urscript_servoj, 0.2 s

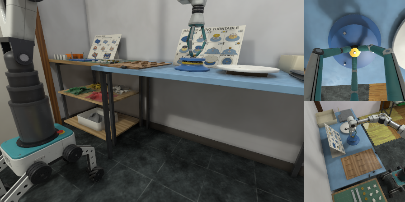R joints 110 68 -105 66 95 -89 121, 582 -670 865, 0 0 -100, -55 -83 0, 21, tips 0 -16 198, 15 8 199, -15 9 199. Torso joints 249. Base. Camera -275 -918 879, 81 49 -33, 52 -85 2
servoj([1.9230, 1.1933, -1.8315, 1.1575, 1.6613, -1.5488, 2.1107])
rq_move(225)
set_thumb([0.000, -0.016, 0.198])
set_index([0.015, 0.008, 0.199])
set_middle([-0.015, 0.009, 0.199])
set_torso([0.249])
set_base([0.000, 0.000, 0.0000])

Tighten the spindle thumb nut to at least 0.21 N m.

servoj([1.9223, 1.1955, -1.8265, 1.1592, 1.6597, -1.5534, 2.2500])
rq_move(246)
set_thumb([0.000, -0.003, 0.194])
set_index([-0.005, 0.001, 0.192])
set_middle([0.004, -0.002, 0.191])
set_base([0.000, 0.000, 0.0002])
